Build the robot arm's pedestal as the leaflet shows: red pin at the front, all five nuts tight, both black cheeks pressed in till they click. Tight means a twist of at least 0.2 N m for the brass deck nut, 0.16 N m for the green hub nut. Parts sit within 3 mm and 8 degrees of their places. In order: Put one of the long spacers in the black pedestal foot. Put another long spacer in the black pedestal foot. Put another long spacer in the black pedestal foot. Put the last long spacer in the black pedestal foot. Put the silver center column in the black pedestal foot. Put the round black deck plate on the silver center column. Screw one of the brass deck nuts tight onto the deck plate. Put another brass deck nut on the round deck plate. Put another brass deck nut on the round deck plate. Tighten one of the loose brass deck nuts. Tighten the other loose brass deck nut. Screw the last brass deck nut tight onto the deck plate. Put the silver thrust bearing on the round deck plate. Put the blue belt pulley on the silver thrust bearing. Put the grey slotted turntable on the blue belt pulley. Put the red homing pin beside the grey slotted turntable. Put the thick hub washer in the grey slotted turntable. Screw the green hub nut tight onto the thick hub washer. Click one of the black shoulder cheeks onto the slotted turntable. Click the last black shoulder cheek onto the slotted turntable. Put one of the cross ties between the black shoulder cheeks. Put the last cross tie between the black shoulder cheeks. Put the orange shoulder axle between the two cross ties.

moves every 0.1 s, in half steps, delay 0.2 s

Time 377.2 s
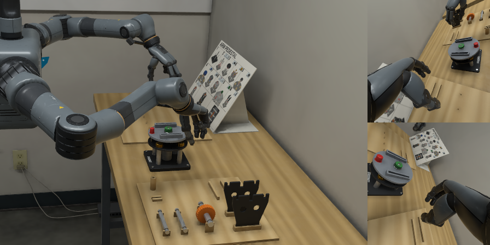C523 R522674633525597498543491590031t517523624i526570624m506571625r487540566e443634545 L489662731499600500410499544075t517499623i528408625m506408624r487460567e388629780

R554502405495470484500
R554502405495470484500
R554502405495470484500
R554504405493468485500
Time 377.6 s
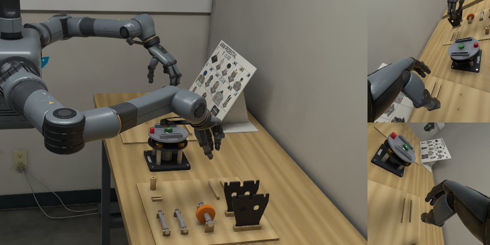C523 R534674612536593501521491597031t517523624i526570624m506571625r487540566e439631541 L489662731499600500410499544075t517499623i528408625m506408624r487460567e388629780

R554504405493468485500e517514515
R555502406493470485500
R552502409493472485500
R547504418494474487500
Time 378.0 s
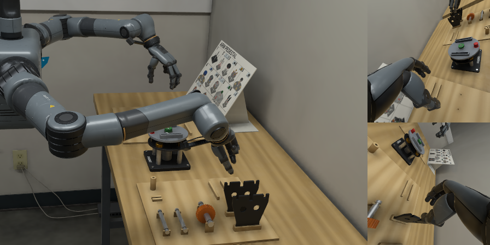C523 R546674591546589507497494600031t517523624i526570624m506571625r487540566e442634544 L489662731499600500410499544075t517499623i528408625m506408624r487460567e388629780

R540504432494478489500
R530506448495484491500
R519510464497488493500
R511514478
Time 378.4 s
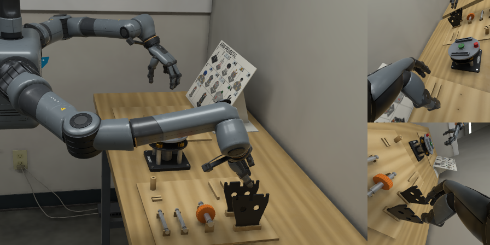C523 R554675576551585513480498598031t517523624i526570624m506571625r487540566e450637552 L489662731499600500410499544075t517499623i528408625m506408624r487460567e388629780

R505514491497498500500
R502510499497500500500
hold
hold
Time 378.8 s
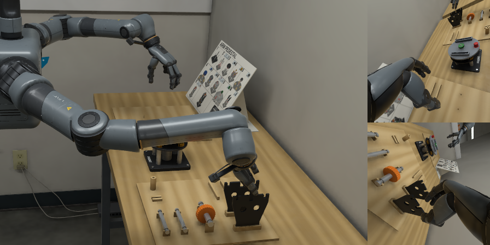C523 R555678574552585513476499597031t517523624i526570624m506571625r487540566e453637555 L489662731499600500410499544075t517499623i528408625m506408624r487460567e388629780

hold
hold
R500514503t500504500i500497500m500496500
R501532507497500500500t500505500i500496500m500495500
R502548509496500501500i500496500m500495500
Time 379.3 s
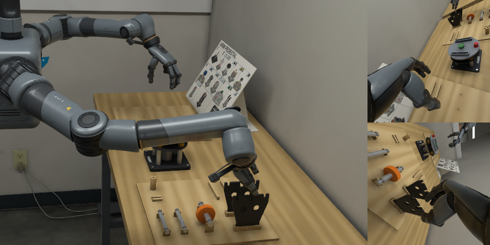C523 R555678574552584513477500597031t517523624i526570624m506570625r487540566e452638555 L489662731499600500410499544075t517499623i528408625m506408624r487460567e388629780

R501554507t500504500i500496500m500495500
R500544503t500504500i500496500m500495500
R500530500t500504500i500496500m500495500
R499516498t500504500i500495500m500495500
